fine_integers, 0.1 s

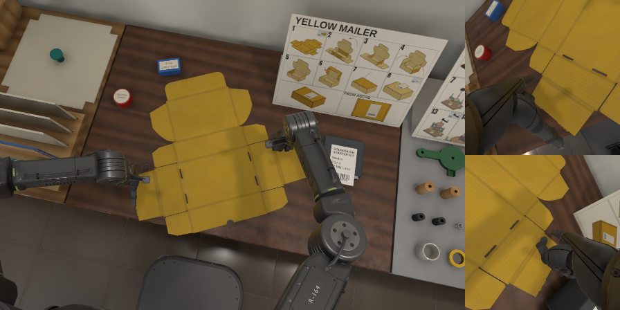R 584 -239 849, -50 -20 -84, 78 32 -54, 0, tips 36 68 75, 22 121 82, 5 30 61, -7 28 54, -17 29 51. L 402 162 848, -53 -9 -84, -83 -14 54, 73, tips 13 11 103, 22 -119 83, 4 -30 61, -8 -28 54, -17 -29 51. Base. Camera 271 -146 1830, 28 6 -96, 19 -98 0
58440,-23851,84855,-15274,-22738,6615,0,3636,6806,7460,2244,12068,8155,462,2996,6053,-748,2840,5448,-1663,2862,5096,40247,16202,84830,20318,-17167,-4998,7296,1256,1091,10310,2204,-11947,8297,447,-2983,6094,-792,-2815,5431,-1699,-2880,5117,0,0,0

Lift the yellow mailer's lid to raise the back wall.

58821,-23961,84483,-15259,-22798,6728,0,3634,6800,7459,2254,12185,7968,463,2945,6107,-749,2795,5541,-1601,2834,5143,40162,16087,84508,20436,-16961,-5039,7337,1262,1132,10331,2234,-12220,7953,448,-2952,6161,-774,-2772,5529,-1628,-2900,5110,-5,10,4
